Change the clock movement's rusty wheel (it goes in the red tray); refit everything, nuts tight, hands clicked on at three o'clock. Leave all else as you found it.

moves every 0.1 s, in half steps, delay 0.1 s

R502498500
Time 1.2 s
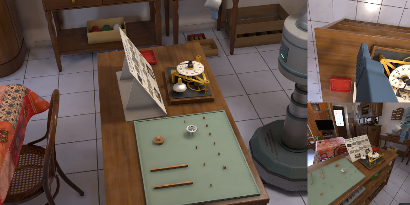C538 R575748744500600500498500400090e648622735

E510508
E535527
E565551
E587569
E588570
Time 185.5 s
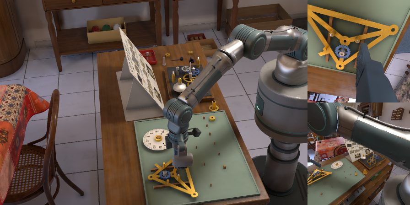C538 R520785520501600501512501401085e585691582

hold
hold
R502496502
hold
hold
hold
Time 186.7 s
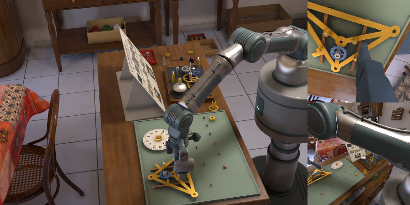C538 R520789520500600500514500401085e585693582

R503544505
R504542503
R504540503
R502532502
R501516506
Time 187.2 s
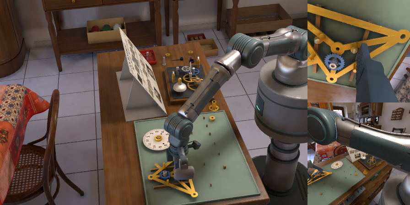C538 R520800520500600501514501401085e583698581

R501502506
R501496506
hold
R502496502500500500460
R502496502500500500460
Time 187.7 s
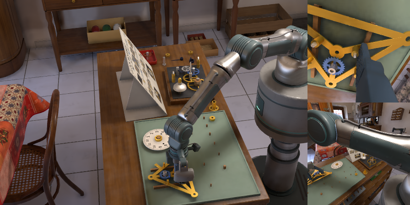C538 R520802520500600500514500401085e583699581

R502496502500500500460
hold
R502498502500500500490
R502498502498500500490
R502498502498500500490
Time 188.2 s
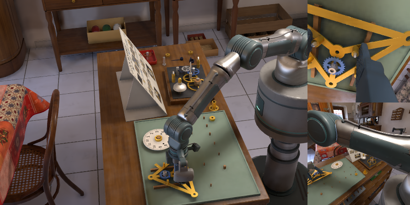C538 R519802521500600501514501401073e583699581

hold
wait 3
R503478505
R506460513
R512452544
R520458577
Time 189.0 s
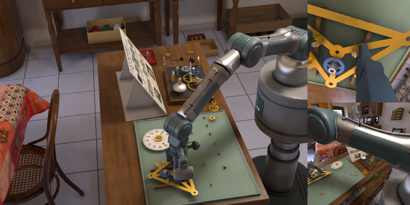C538 R520798522500600499514499401073e584691584

R525464598502500500500
R526466605504502501500
R528468607
R528468607
R526468606
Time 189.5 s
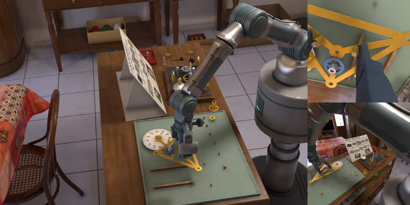C538 R526790548500600499513499401073e589669598

R526468606
R526468606502502498500
R526468606
R527468604
R528468604
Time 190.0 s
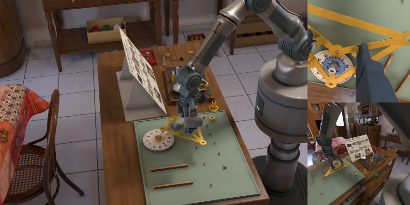C538 R532784573500600499512499401073e593657611

R525470606
R525470606502502500500
R525470606
R526468606
R526468608
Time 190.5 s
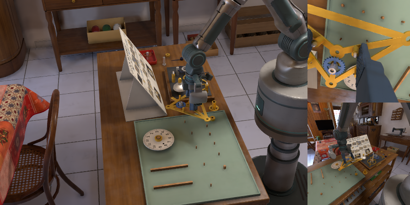C538 R539778601500600499511499401073e602645627

R524470607504502500500
R522470607
R519470607
R515468606
R511470608
